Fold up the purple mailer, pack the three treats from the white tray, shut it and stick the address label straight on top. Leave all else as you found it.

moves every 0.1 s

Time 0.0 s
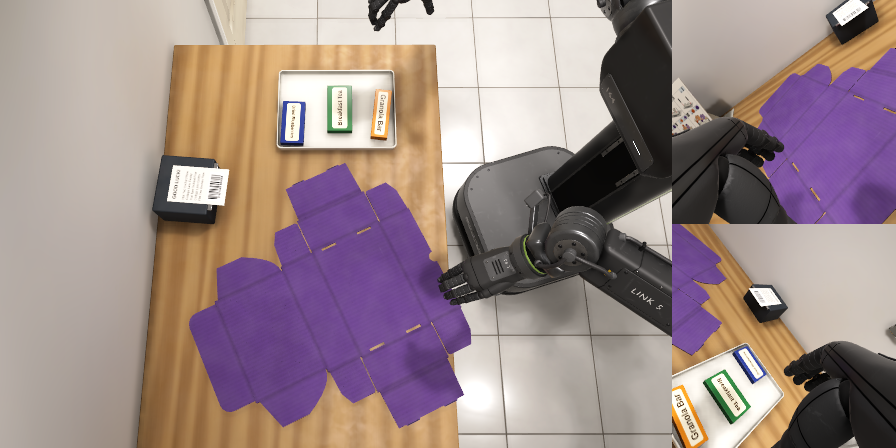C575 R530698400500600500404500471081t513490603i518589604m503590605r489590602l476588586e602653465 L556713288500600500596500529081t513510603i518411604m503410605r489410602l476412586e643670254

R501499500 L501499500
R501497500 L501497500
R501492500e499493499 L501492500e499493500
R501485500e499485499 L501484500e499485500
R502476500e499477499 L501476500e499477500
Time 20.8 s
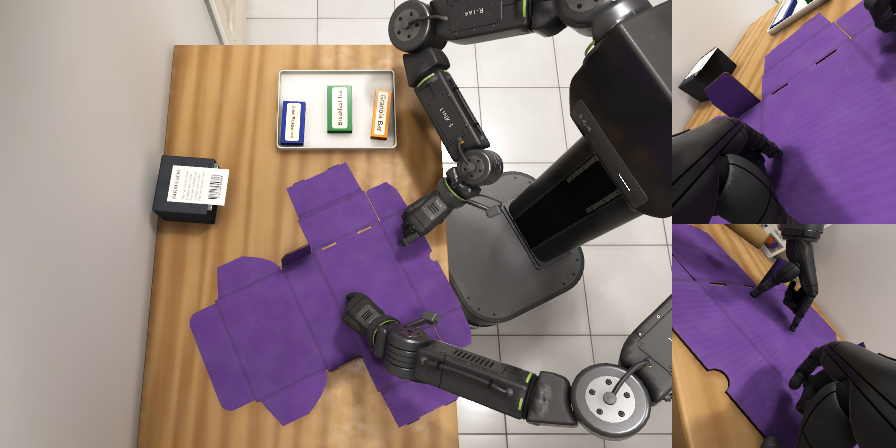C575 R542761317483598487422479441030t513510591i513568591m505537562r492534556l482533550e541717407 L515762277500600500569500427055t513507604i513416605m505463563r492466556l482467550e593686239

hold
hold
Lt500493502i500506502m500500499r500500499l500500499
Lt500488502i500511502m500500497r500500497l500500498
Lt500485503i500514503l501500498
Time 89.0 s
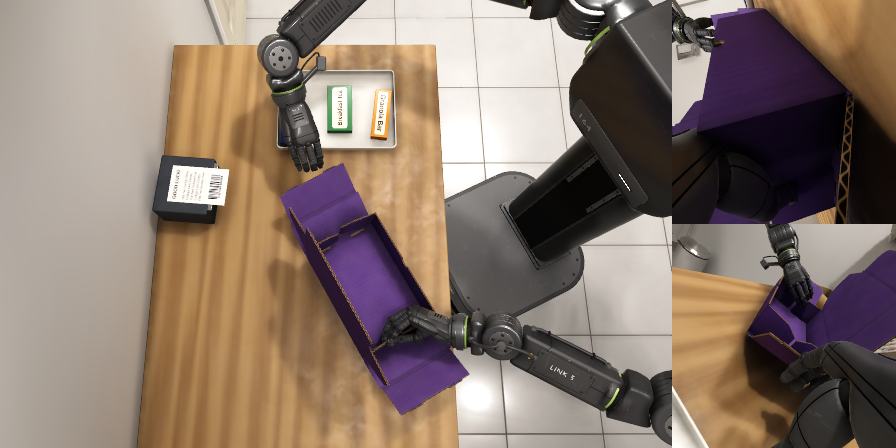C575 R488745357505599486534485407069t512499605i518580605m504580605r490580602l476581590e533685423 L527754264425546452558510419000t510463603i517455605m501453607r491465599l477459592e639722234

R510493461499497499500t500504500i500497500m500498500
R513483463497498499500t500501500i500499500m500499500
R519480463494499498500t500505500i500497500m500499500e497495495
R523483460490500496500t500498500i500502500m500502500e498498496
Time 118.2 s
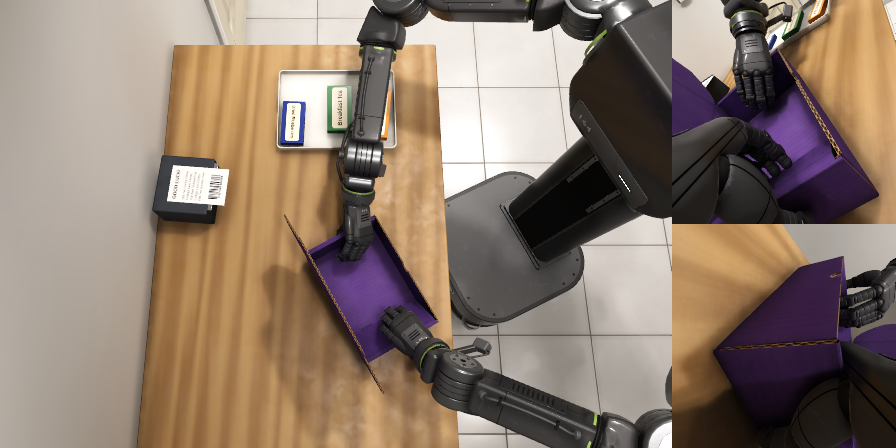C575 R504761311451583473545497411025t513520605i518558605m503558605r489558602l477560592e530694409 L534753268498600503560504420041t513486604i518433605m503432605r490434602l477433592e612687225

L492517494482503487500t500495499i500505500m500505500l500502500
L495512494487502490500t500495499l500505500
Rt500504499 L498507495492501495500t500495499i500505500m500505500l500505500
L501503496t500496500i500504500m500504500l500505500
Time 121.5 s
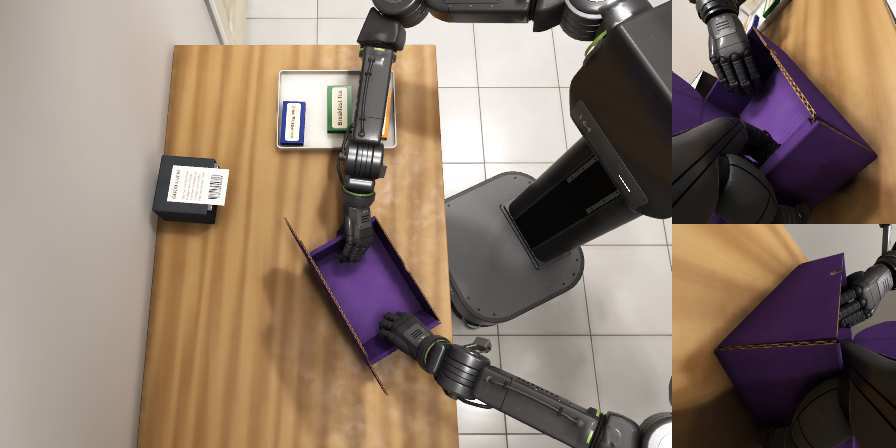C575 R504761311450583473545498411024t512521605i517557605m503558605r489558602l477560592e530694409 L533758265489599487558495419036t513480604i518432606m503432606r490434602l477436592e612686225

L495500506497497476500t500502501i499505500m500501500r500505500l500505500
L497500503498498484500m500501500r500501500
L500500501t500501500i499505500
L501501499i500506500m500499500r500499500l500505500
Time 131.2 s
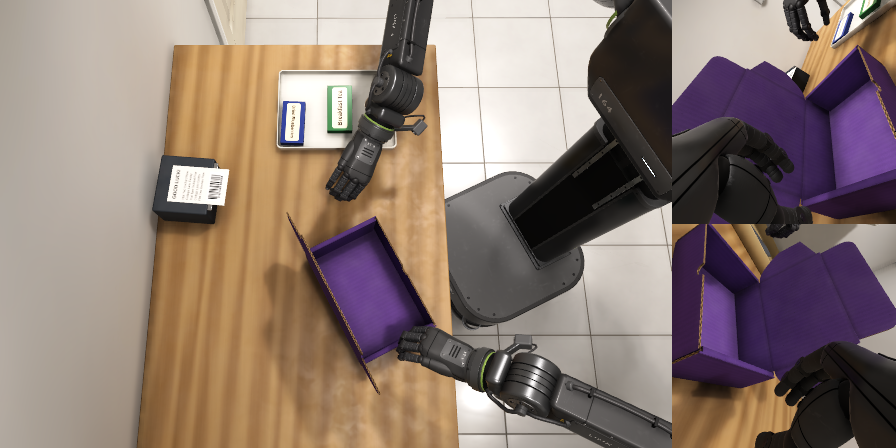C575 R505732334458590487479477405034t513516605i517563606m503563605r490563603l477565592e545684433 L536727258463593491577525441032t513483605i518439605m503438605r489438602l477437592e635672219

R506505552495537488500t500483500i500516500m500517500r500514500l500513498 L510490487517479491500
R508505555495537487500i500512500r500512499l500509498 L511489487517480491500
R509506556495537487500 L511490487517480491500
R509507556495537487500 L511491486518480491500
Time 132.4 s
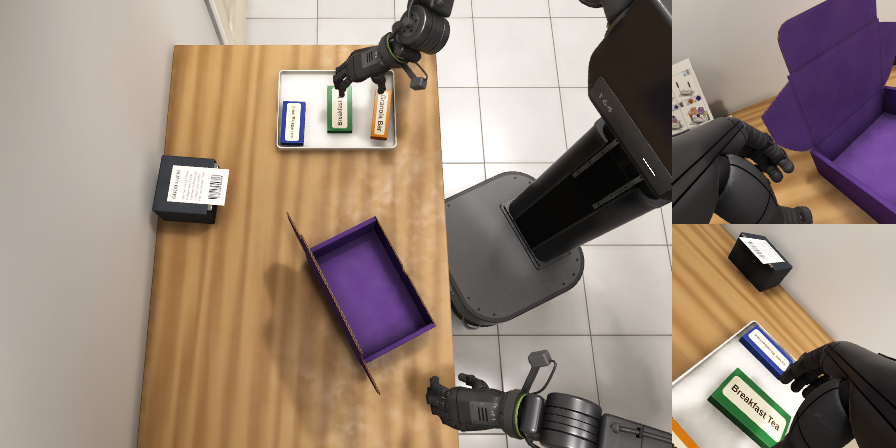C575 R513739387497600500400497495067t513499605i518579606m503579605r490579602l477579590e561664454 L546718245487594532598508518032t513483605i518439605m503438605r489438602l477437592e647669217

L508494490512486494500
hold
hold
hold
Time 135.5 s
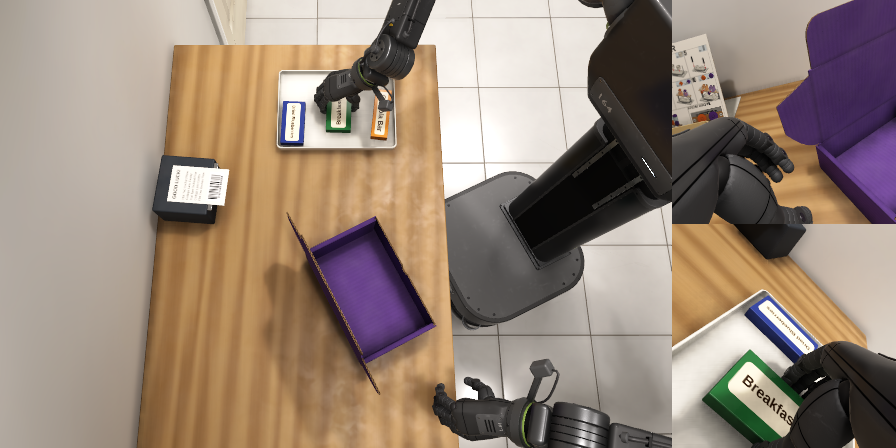C575 R502760389500600501400500500051t513508605i518571606m503571605r490571602l477568591e559680447 L548717243487591540595500530032t513483605i518439605m503438605r489438602l477437592e649668217

R501473500
R501477500
hold
hold
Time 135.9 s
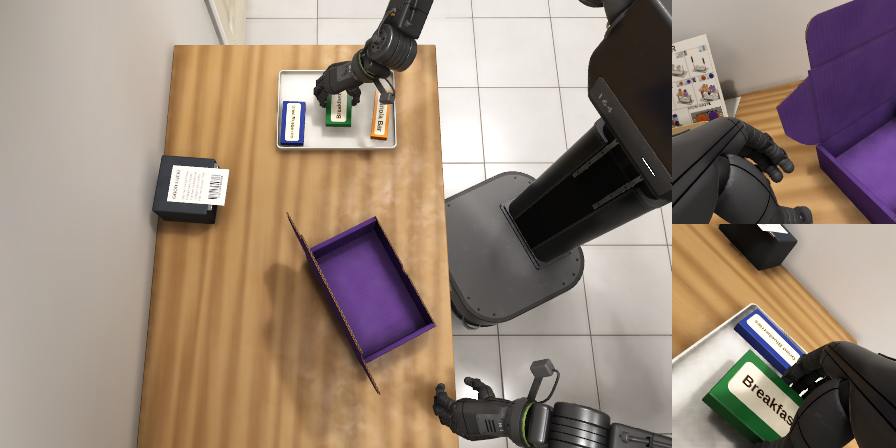C575 R502753388500600501400500500051t513508605i518571606m503571605r490571602l477568591e559676449 L548717243487591540595500530032t513483605i518439605m503438605r489438602l477437592e649668217

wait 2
R501499500
hold
R503494490500493500500
R506486472500480500500
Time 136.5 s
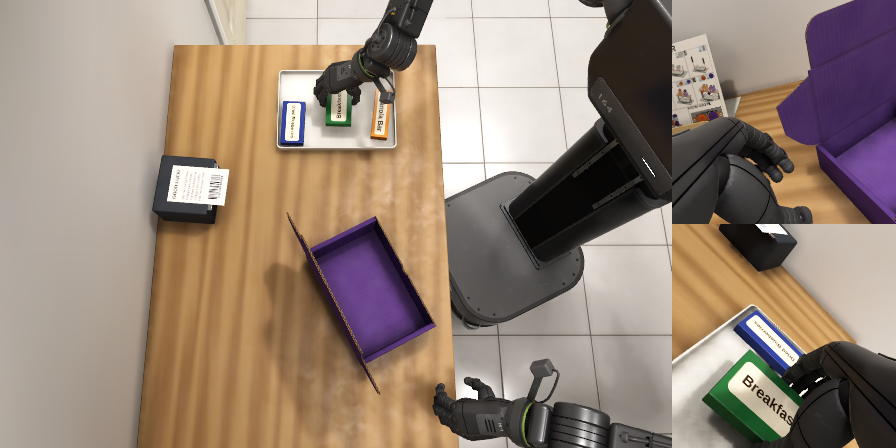C575 R502752388500600501400500498051t513508605i518571606m503571605r490571602l477568591e559676449 L548717243487591540595500530032t513483605i518439605m503438605r489438602l477437592e649668217

R509479455500467500500
R511474444500459500500
R511473441499456500500
R511474439499456500500t499512499m500496499
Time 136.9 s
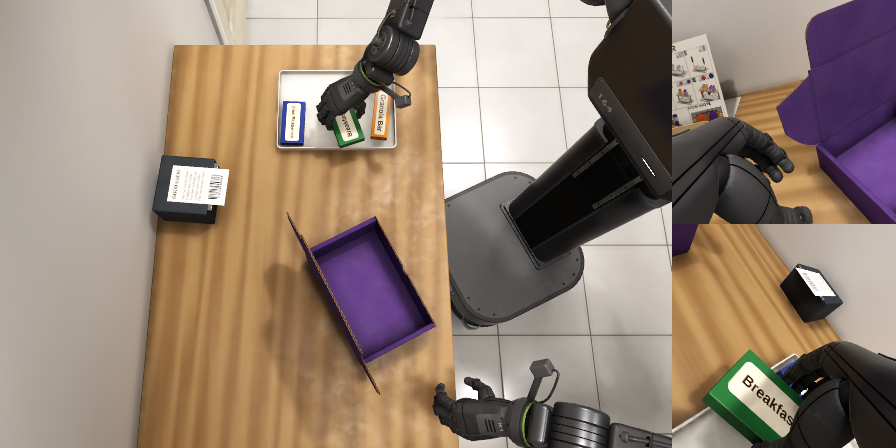C575 R505745372500600501409501459051t513508605i518571606m503571605r490571602l477568591e556677447 L548717243487591540595500530032t513483605i518439605m503438605r489438602l477437592e649668217

R510478437499456500500
R510483434499457500500
R509487432499457499500
R508490431499458500500e468517454
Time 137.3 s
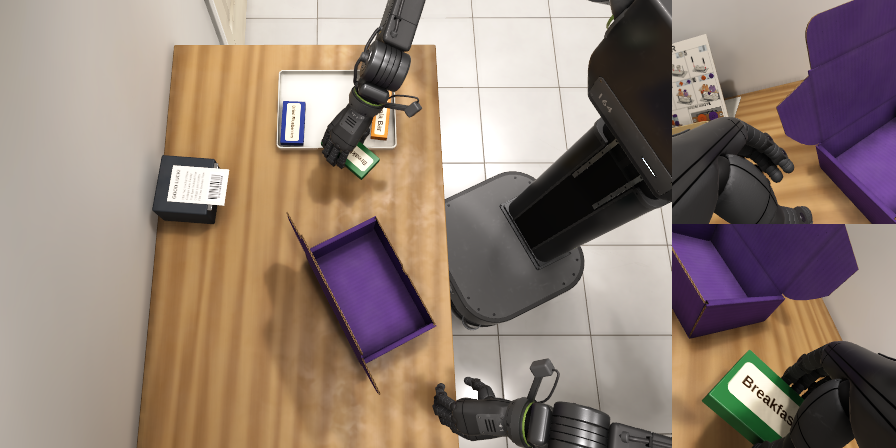C575 R508739351500600501438501421050t513508605i518571606m503571605r490571602l477568591e549682438 L548717243487591540595500530032t513483605i518439605m503438605r489438602l477437592e649668217

R508492430499458500500
R509494430499459500500
R511495431499462500500
R514497431499467500500
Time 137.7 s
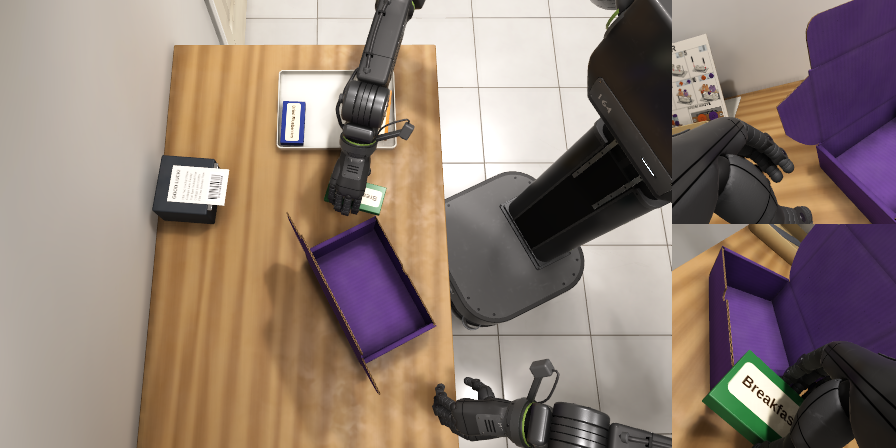C575 R510737328501600501480501402050t513508605i518571606m503571605r490571602l477568591e539687421 L548717243487591540595500530032t513483605i518439605m503438605r489438602l477437592e650668217

R516498432499471500500
R518499432499474500500
R519500433500475501500
R520500434500475501500
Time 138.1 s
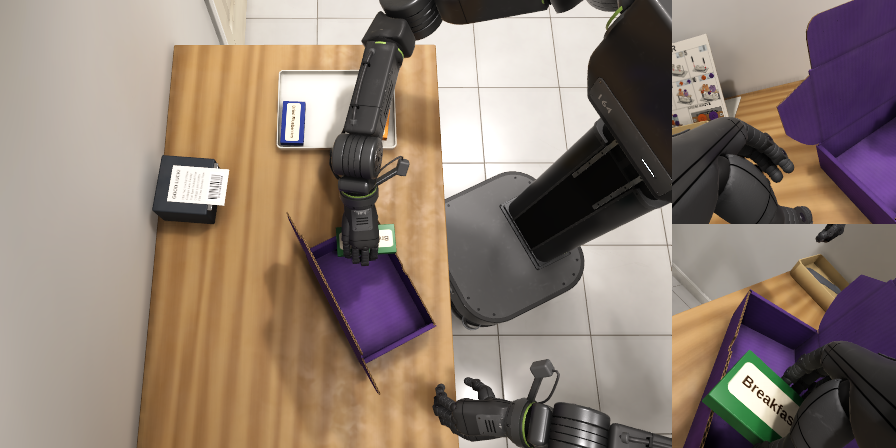C575 R515737306501600501512501401050t513508605i518571606m503571605r490571602l477568591e533691399 L548717243487591540595500530032t513483605i518439605m503438605r489438602l477437592e650668217

R519502435500474501500
R519506436499474500500
R515516445499478500500
R509529462499486500500
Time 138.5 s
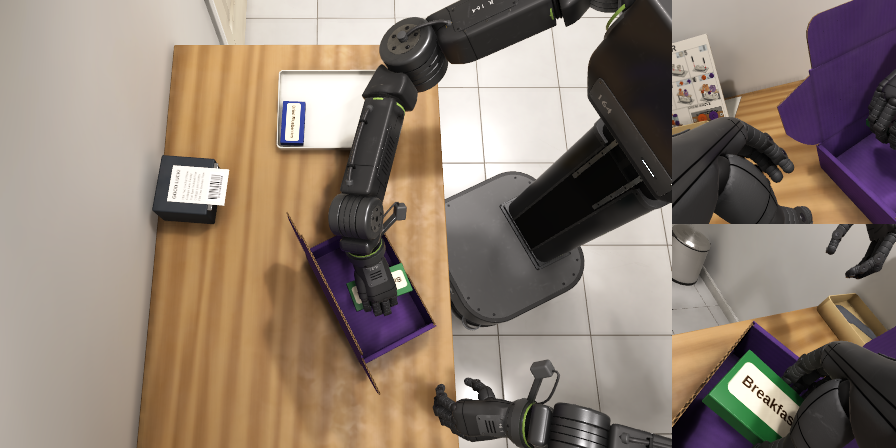C575 R521740284501600501540501408050t513508605i518571606m503571605r490571602l477568591e534691374 L548717243487591540595500530032t513483605i518439605m503438605r489438602l477437592e650668217

R503540479
R498546492
R497543499
R498533501
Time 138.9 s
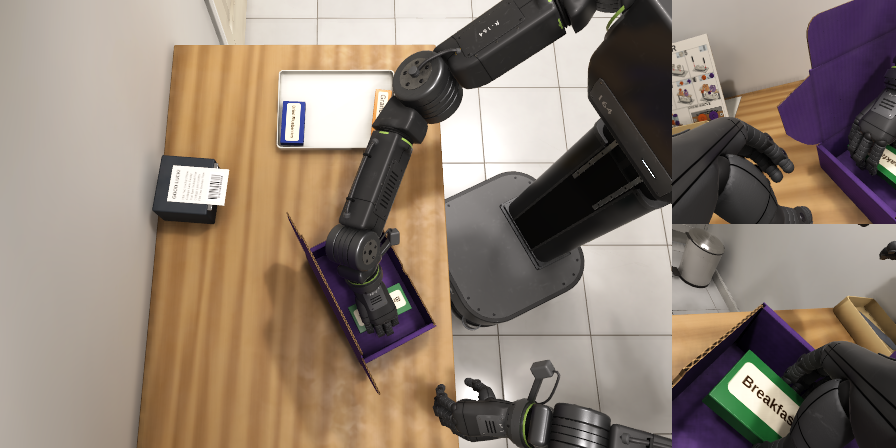C575 R521752278501600501545500411050t513508605i518571606m503571605r490571602l477568591e540695363 L548717243487591540595500530032t513483605i518439605m503438605r489438602l477437592e650668217

R499523502
R501517501
R501513502
hold
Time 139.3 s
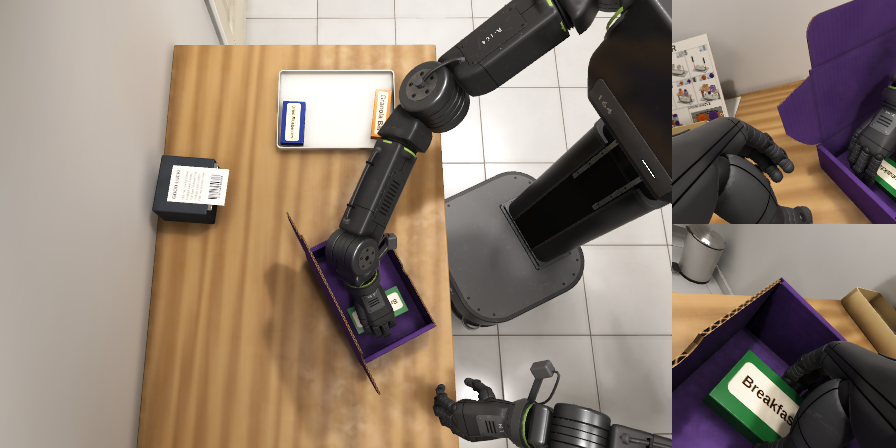C575 R521760278501600501545500411050t513508605i518571606m503571605r490571602l477568591e543697360 L548717243487590541595500530032t513483605i518439605m503438605r489438602l477437592e650668217

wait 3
Rt500509500i500495500m500497500r501498500
Rt500503500i500498500m500499500r500499500
Rt500499500i500501500m500501500r500501500l500501500
Rt500499500i500502500m500502500r500502500l500502500
Rt500499500i500503500m500503500r500503500l500503500
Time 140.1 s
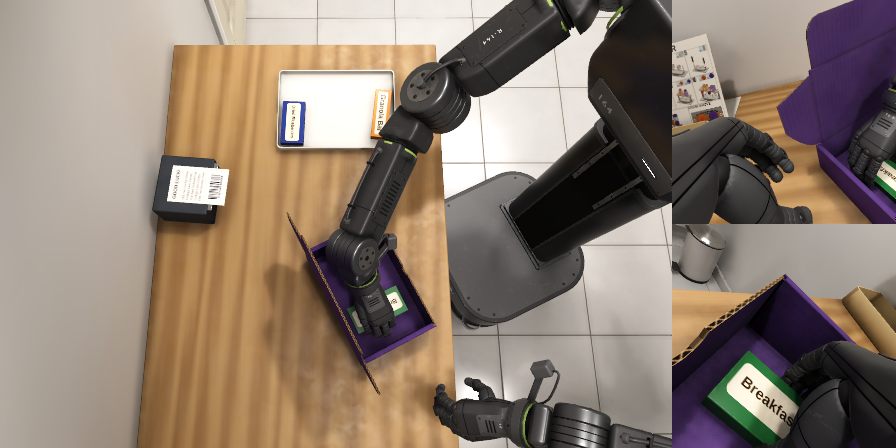C575 R521761278501600500545500411054t513506605i518572606m503572605r490572602l477569591e543698360 L548717243487590541595500530032t513483605i518439605m503438605r489438602l477437592e650668217

Rt500498500i500503500m500503500r500503500l500503500
Rt500497500i500505500m500505500r500504500l500503500
Ri500505500l500503500
Ri500505500m500504500
Ri500504500
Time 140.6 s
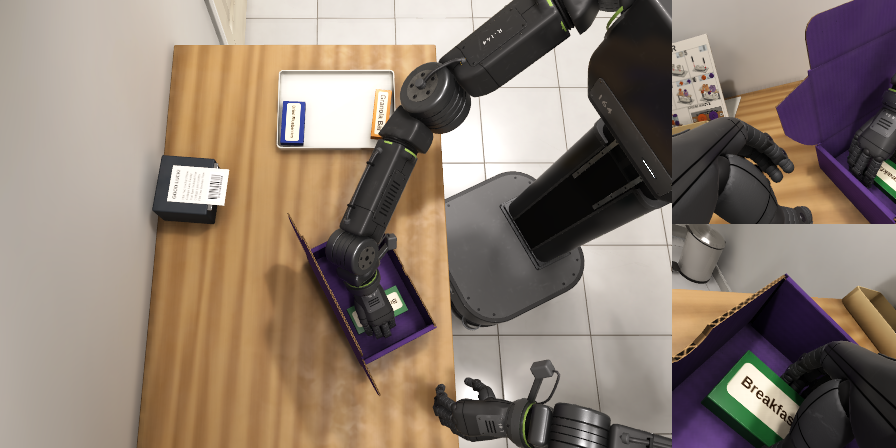C575 R521761278500600500545500411062t513503605i518578606m503576605r490576602l477574591e543698360 L548717243487590541595500530032t513483605i518439605m503438605r489438602l477437592e650668217

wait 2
R501499501i500499500
R500491501i500498500e496493501
R501479501
R502461502t500499500i500498500r500501500l500502500
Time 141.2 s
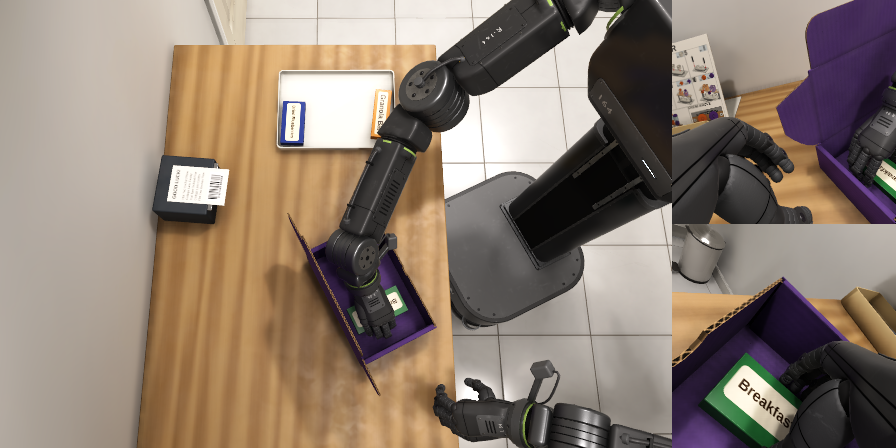C575 R521759278500600500545500411062t513503605i518577606m503578605r490576602l477574591e542696361 L548717243487590541595500530032t513483605i518439605m503438605r489438602l477437592e650668217

R503447506500501500500m500499501l500503500
R501443518500505500500
R497449532500510500500m500499500l500502499
R492465548500516500500
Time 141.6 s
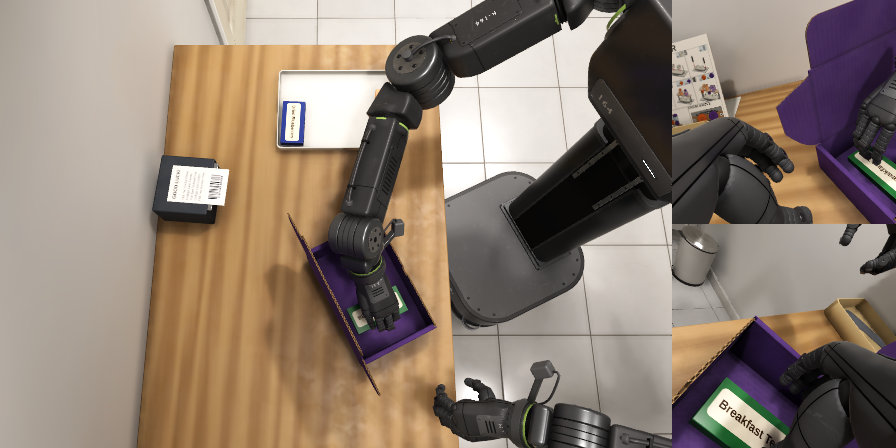C575 R521744281500600500542500409062t512502605i518576606m503577606r490577602l477576591e535692372 L548717243487590541595500530032t513483605i518439605m503438605r489438602l477437592e650668217

R487479560500521500500
R485490567500524499500i500501500e496496575
R484495570500525499500
R484496570500525499500
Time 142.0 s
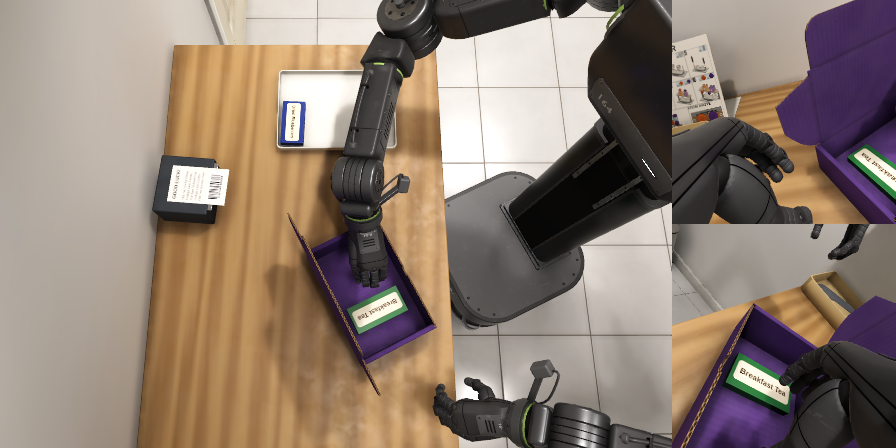C575 R516737302500600500517500401062t512502605i518577606m503577605r490577602l478575592e533691395 L548717243487590541595500530032t513483605i518439605m503438605r489438602l477437592e650668217

R484497570500525500500t500501500i500500499m500497500r500497500l499498500
R486497570500525500500t500504500i500498500m500495500r500494500l499496500
R489499570501527500500i500497500m500495500l499497500
R494501569501532499500t500504500i500495500m500495500r500495500l499500499
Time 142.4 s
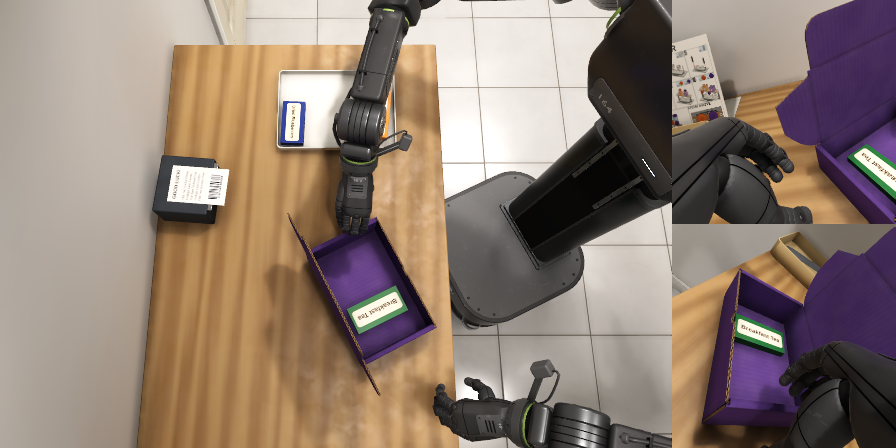C575 R511736325500600500488500401057t513505605i518575606m503573605r490572602l478569593e538687418 L548717243487590541595500530032t513483605i518439605m503438605r489438602l477437592e650668217

R498503568500538500500t500504500l499502499
R503505567500541500500i500496500l499503498
R505506567500543500500i500499500l499503498
R507506566500544500500t500507500i500497500m500497500l499503498
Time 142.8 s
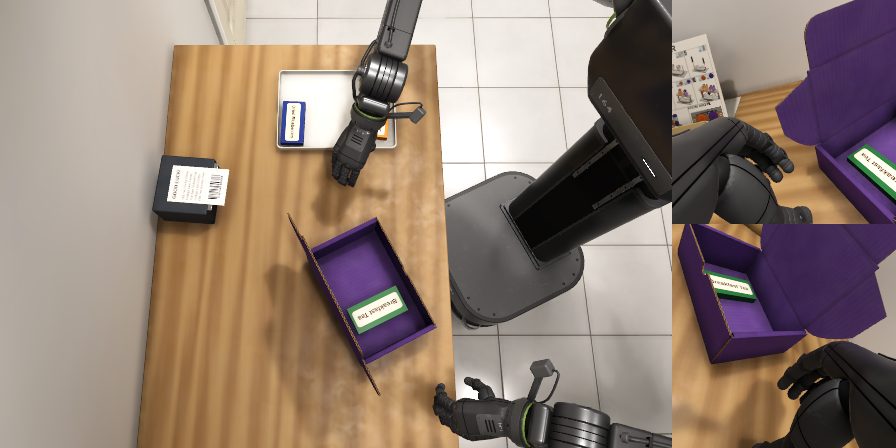C575 R511738347500600500446500416050t513508605i518571606m503570605r490570602l477569593e548682437 L548717243487590541595500530032t513483605i518439605m503438605r489438602l477437592e650668217

R507507566500544500500t500500499i500499500m500499500l499503498
R508507566500545500500t500505500i500497500m500499500l499503498
R508508566500545500500t500498500i500501500m500501500
R508508565500545500500t500498500i500501500
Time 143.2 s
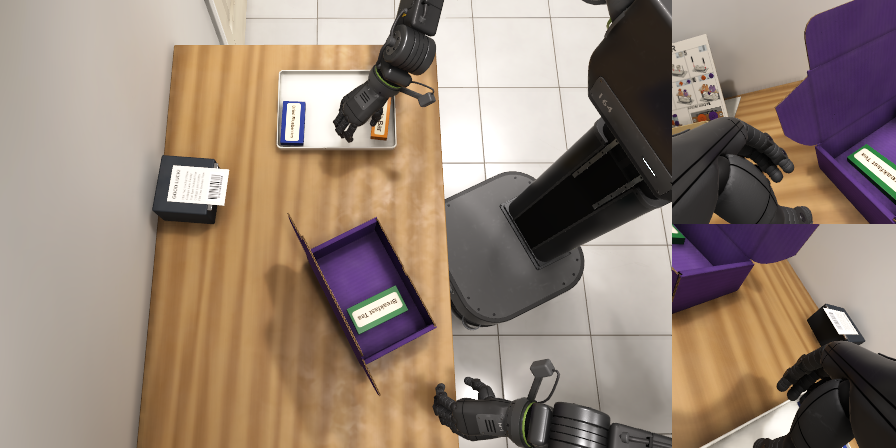C575 R514740369500600500412500452044t513512605i517569605m503569605r490570602l477569593e557673449 L548717243487590541595500530032t513483605i518439605m503438605r489438602l477437592e649668217

R510509561501544500500i500501500m500501500
R518512544501543500500
R525515525501540500500
R522513510501528500500
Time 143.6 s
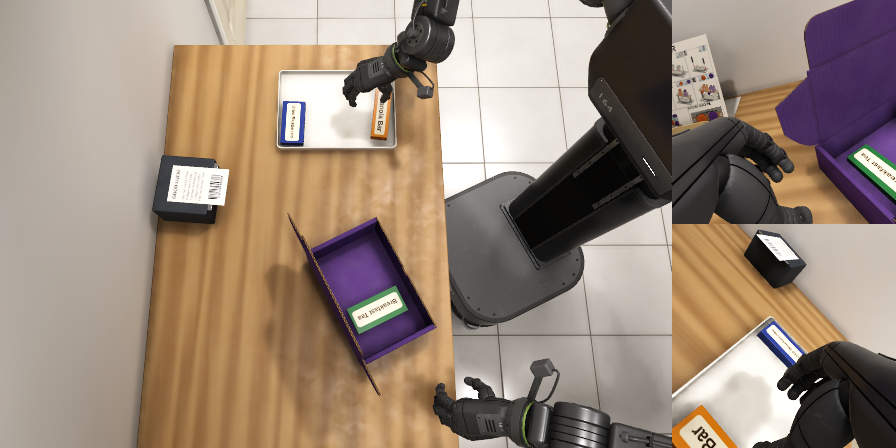C575 R517743384500600500400500493048t512509604i518570605m503569605r490570602l477569593e561669452 L548717243487591540595500530032t513483605i518439605m503438605r489438602l477437592e649668217

R514508503501516500500
hold
hold
hold
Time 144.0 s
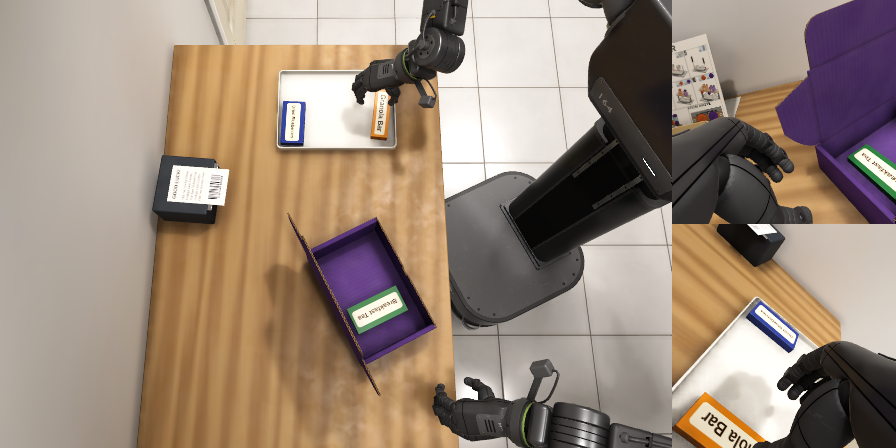C575 R521746385500600501401500512048t512509604i518570605m503569605r490570602l477569593e561673451 L548717243487591540595500530032t513483605i518439605m503438605r489438602l477437592e649668217

hold
R497509501
R494518501e497509496
R491525501499499500500
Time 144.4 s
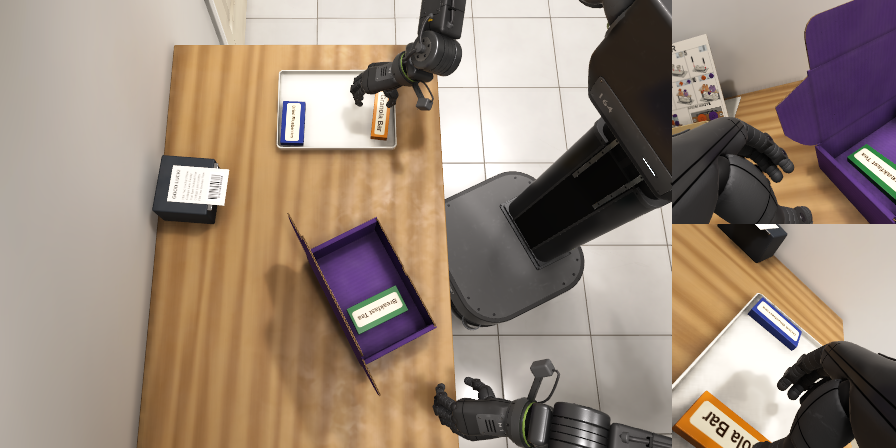C575 R520749385500600501401500512048t512509604i518570605m503569605r490570602l477569593e560674451 L548717243487591540595500530032t513483605i518439605m503438605r489438602l477437592e649668217

R490526502
R492522502
R496517502
R499511501
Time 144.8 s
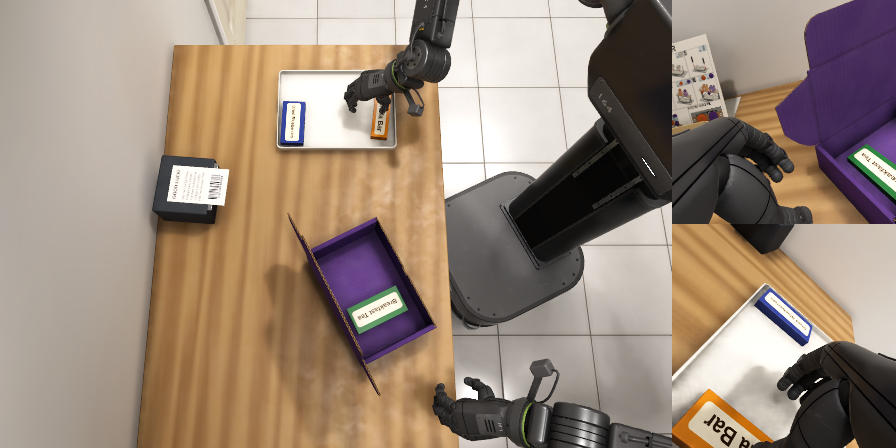C575 R518756386500600500401500511048t512509604i518570605m503569605r490570602l477569593e560678449 L548717243487591540595500530032t513483605i518439605m503438605r489438602l477437592e649668217

R500508500
R498505500
R495504501
R492503502
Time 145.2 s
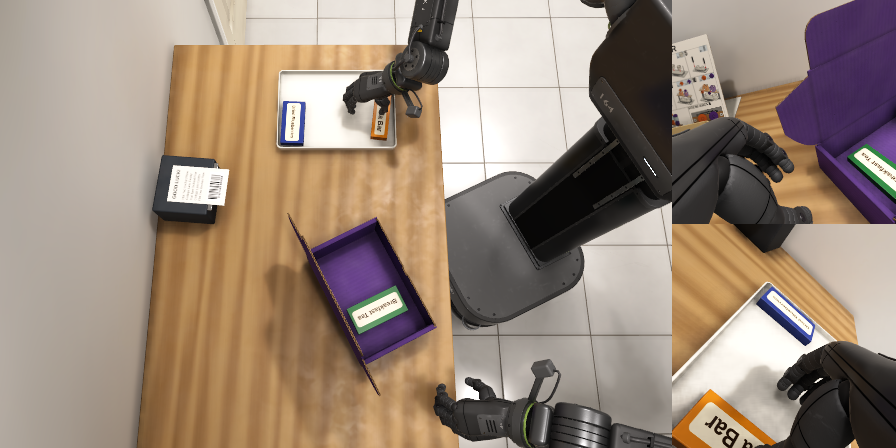C575 R517757386500600500401501511050t512507604i518570605m503569605r490570602l477569593e560679449 L548717243487590540595500530032t513483605i518439605m503438605r489438602l477437592e649668217

R490503502t501502501
R490503503t502505501
R490502502t502509501
R493499502t502512501
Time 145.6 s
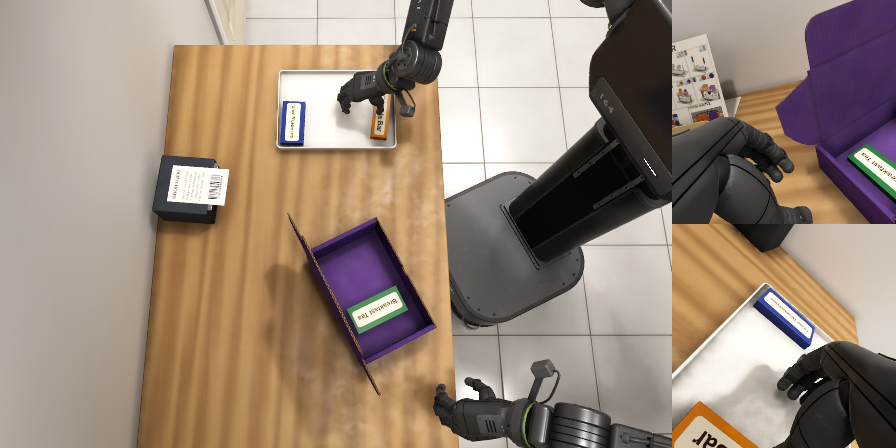C575 R514757386501600500401501511056t512501604i518570605m503569605r490570602l477569593e559679448 L548717243487590541595500530032t513483605i518439605m503438605r489438602l477437592e649668217

R497496502t502513500l500503499
R506494501t501513500
R514493500t501509499
R522493498t499499500
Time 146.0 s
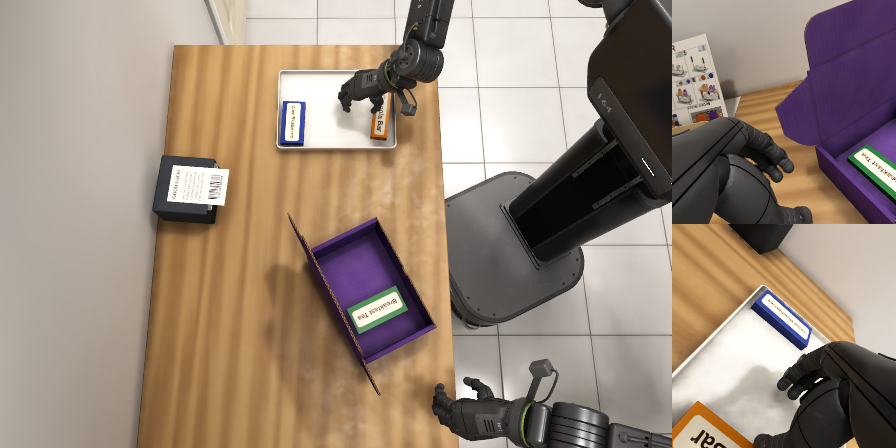C575 R515756386500600500401500511042t514515604i518570605m503569605r490570602l478569593e559678449 L548717243487591540595500530032t513483605i518439605m503438605r489438602l477437592e649668217

R524494498t499495500l499503499
R518496498
hold
hold
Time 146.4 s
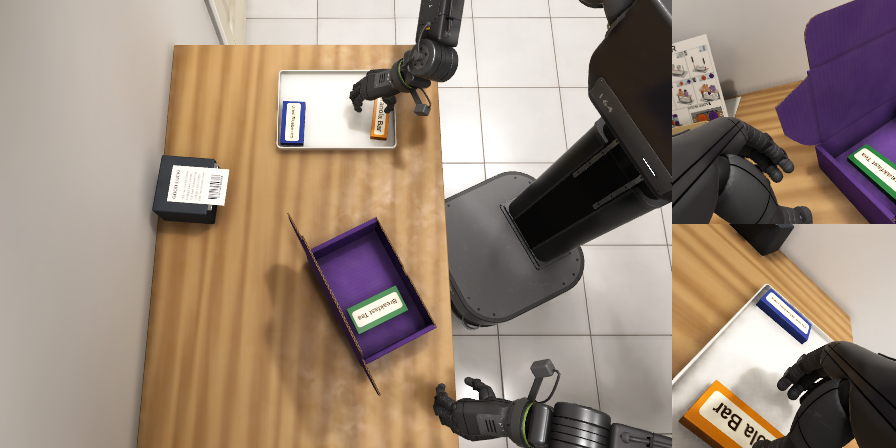C575 R521755386500600500401500511047t513510605i518570605m503569605r490570602l478569593e560677450 L548717243487591540595500530032t513483605i518439605m503438605r489438602l477437592e649668217

R501499500
hold
hold
R504501497
R506504494500501500500
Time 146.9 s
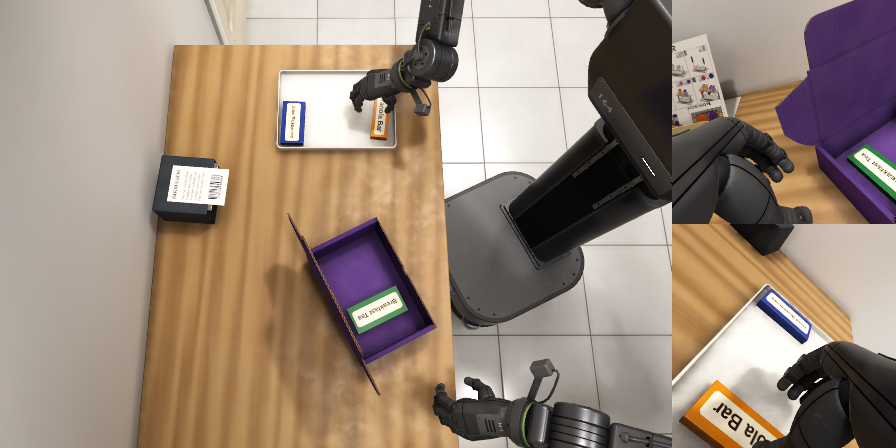C575 R521755385500600500401500511048t513510605i518570605m503569605r490570602l478569593e560677450 L548717243487591540595500530032t513483605i518439605m503438605r489438602l477437592e649668217

R508506491
R507507491
R505507494
R503507497
